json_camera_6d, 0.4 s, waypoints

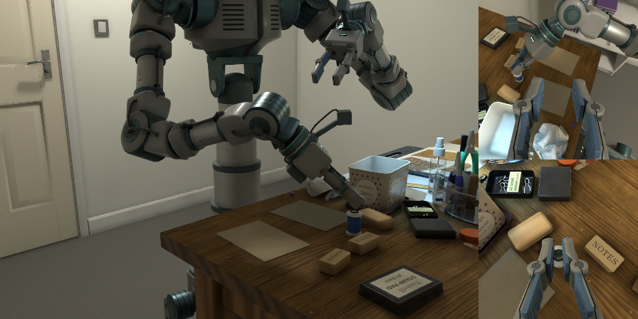R 209 69 857, 73 67 13, -6 26 -96, 9. L 184 -176 987, -44 72 -54, -86 -18 47, 34. Camera 358, -2 -97 -25
{"right": {"position": [0.209, 0.069, 0.857], "rotation": [0.677, -0.700, -0.226, -0.056, 0.257, -0.965], "gripper": 0.009}, "left": {"position": [0.184, -0.176, 0.987], "rotation": [-0.244, -0.674, -0.697, -0.863, -0.177, 0.474], "gripper": 0.034}}

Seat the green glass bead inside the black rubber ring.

{"right": {"position": [0.209, 0.072, 0.859], "rotation": [0.677, -0.701, -0.226, -0.057, 0.256, -0.965], "gripper": 0.006}, "left": {"position": [0.184, -0.176, 0.987], "rotation": [-0.244, -0.675, -0.697, -0.863, -0.176, 0.474], "gripper": 0.034}}
